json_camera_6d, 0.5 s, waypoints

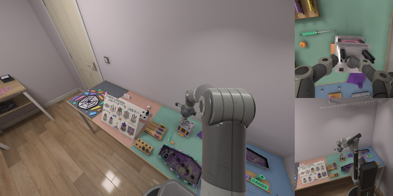R 312 187 842, 5 71 70, 68 -54 50, 23, tips 0 -24 176, 30 116 164, 0 22 178, -30 112 166. Base. Head 33 42. Camera 868, 0 -75 -66
{"arm": {"position": [0.312, 0.187, 0.842], "rotation": [-0.732, -0.450, 0.511, 0.679, -0.536, 0.501], "gripper": 0.023, "thumb": [0.000, -0.024, 0.176], "index": [0.030, 0.116, 0.164], "middle": [0.000, 0.022, 0.178], "ring": [-0.030, 0.112, 0.166]}, "base": [0.000, 0.000, 0.000], "head": [0.583, 0.726]}

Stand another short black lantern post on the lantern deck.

{"arm": {"position": [0.247, 0.186, 0.794], "rotation": [-0.753, -0.433, 0.496, 0.657, -0.547, 0.520], "gripper": 0.024, "thumb": [0.000, -0.025, 0.176], "index": [0.030, 0.124, 0.157], "middle": [0.000, 0.023, 0.177], "ring": [-0.030, 0.124, 0.157]}, "base": [0.000, 0.000, 0.000], "head": [0.583, 0.726]}
